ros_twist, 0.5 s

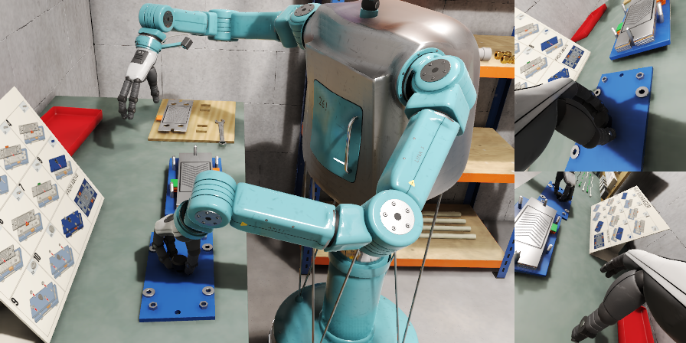R 520 -291 142, 0 0 -100, 76 65 0, 96, tips 15 -12 123, 21 106 124, 4 106 125. L 581 184 23, -5 -2 -100, -44 90 1, 25, tips 16 -26 124, 22 -67 126, 5 -65 125. Base. Camera 799 901 635, -40 -78 -49, -90 43 5

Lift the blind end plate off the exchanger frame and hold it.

right_twist: {linear: {x: 0.000, y: 0.000, z: 0.000}, angular: {x: 0.00, y: 0.00, z: 0.00}}
right_gripper: {position: 0.096}
right_thumb: {thumb_x: 0.000, thumb_y: 0.000, thumb_z: 0.000}
right_index: {index_x: 0.000, index_y: 0.000, index_z: 0.000}
right_middle: {middle_x: 0.000, middle_y: 0.000, middle_z: 0.000}
left_twist: {linear: {x: -0.004, y: -0.008, z: 0.083}, angular: {x: 0.00, y: 0.00, z: 0.04}}
left_gripper: {position: 0.071}
left_thumb: {thumb_x: -0.002, thumb_y: 0.047, thumb_z: 0.000}
left_index: {index_x: 0.003, index_y: -0.052, index_z: -0.001}
left_middle: {middle_x: 0.003, middle_y: -0.055, middle_z: 0.000}
cmd_vel: {linear: {x: 0.000, y: 0.000}, angular: {z: 0.000}}
